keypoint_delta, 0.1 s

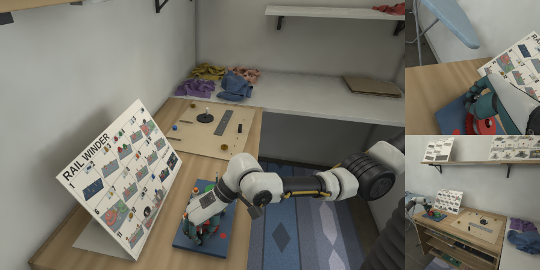R -2 596 428, -6 100 -1, -95 -6 -30, 8, tips 15 34 124, 24 57 126, 7 58 125, -10 42 56, -22 42 51. Base. Camera 642, 0 54 84, 100 0 0

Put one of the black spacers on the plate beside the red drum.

R500500500492500497508501502t501500500i500499500m500499500r500499501l500500500 B500500500
